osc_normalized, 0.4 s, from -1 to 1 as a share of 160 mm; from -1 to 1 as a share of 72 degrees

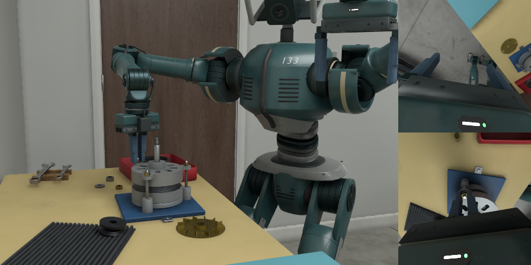R 414 -231 118, 1 0 -100, -98 22 -1, 12. L 455 352 356, 0 0 -100, 0 -100 0, 110. Base. Camera 1206 612 381, -77 -61 -17, -62 78 1

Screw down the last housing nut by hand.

[-0.002, -0.001, -0.002, -0.001, 0.002, -0.018, 1.00, 0.000, 0.000, 0.000, 0.000, 0.000, 0.000, -1.00, 0.000, 0.000, 0.000]
